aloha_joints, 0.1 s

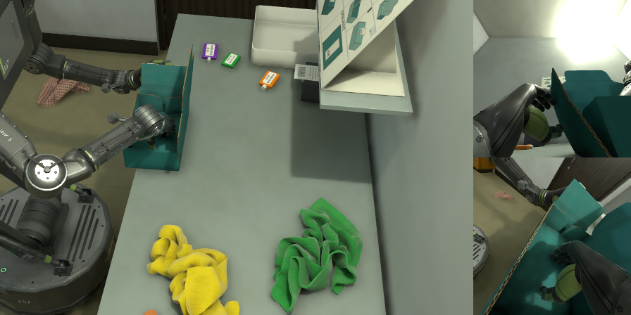R joints 59 30 -69 86 86 -62 -42, 480 -40 817, 1 0 -100, 6 100 1, 62, tips 15 9 124, 21 86 125, 3 86 125, -13 86 121, -27 88 109. L joints -7 11 -4 89 -11 46 48, 480 165 875, 81 -58 -3, -20 -24 -95, 42, tips 15 -18 124, 21 -75 125, 4 -75 125, -12 -76 122, -27 -78 109. Torso joints 394. Base. Camera 746 -1184 2028, -2 68 -74, 100 7 4
[-0.116, 0.200, -0.076, 1.547, -0.187, 0.798, 0.835, 0.44, 0.015, -0.018, 0.124, 0.021, -0.075, 0.125, 0.004, -0.075, 0.125, -0.012, -0.076, 0.122, -0.027, -0.078, 0.109, 1.028, 0.525, -1.209, 1.500, 1.508, -1.077, -0.725, 0.64, 0.015, 0.009, 0.124, 0.021, 0.086, 0.125, 0.003, 0.086, 0.125, -0.013, 0.086, 0.121, -0.027, 0.088, 0.109, 0.394, 0.000, 0.000, 0.000]

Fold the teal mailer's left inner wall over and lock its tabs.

[-0.037, 0.211, -0.122, 1.496, -0.236, 0.842, 0.759, 0.44, 0.015, -0.018, 0.124, 0.021, -0.076, 0.126, 0.004, -0.075, 0.125, -0.012, -0.076, 0.122, -0.027, -0.078, 0.109, 1.019, 0.520, -1.223, 1.485, 1.496, -1.079, -0.728, 0.65, 0.015, 0.009, 0.124, 0.020, 0.086, 0.125, 0.004, 0.085, 0.126, -0.013, 0.086, 0.121, -0.028, 0.087, 0.110, 0.394, 0.000, 0.000, 0.000]
